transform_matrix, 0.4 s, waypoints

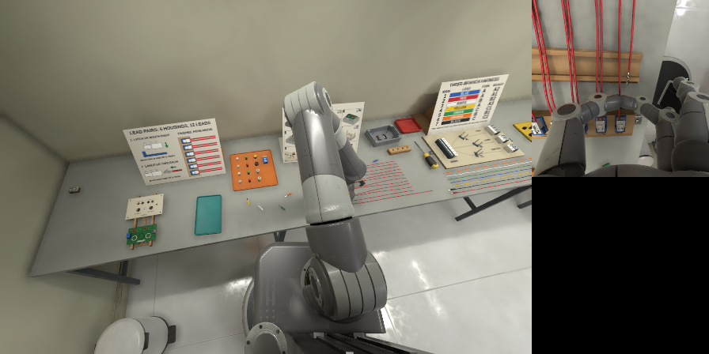R 452 -181 29, -8 -3 -100, -98 -19 8, 0, tips 0 -10 159, 30 95 176, 0 8 162, -30 95 176. Base. Camera 9 157 986, 53 0 -85, 1 -100 0
matrix: 0.192 -0.978 -0.076 0.452 -0.981 -0.190 -0.032 -0.181 0.017 0.081 -0.997 0.029; gripper: 0.000; thumb: 0.000 -0.010 0.159; index: 0.030 0.095 0.176; middle: 0.000 0.008 0.162; ring: -0.030 0.095 0.176
base: 0.000 0.000 0.000

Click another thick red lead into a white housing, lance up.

matrix: 0.192 -0.978 -0.077 0.453 -0.981 -0.190 -0.032 -0.177 0.017 0.081 -0.997 0.029; thumb: 0.000 0.007 0.147; middle: 0.000 -0.020 0.141
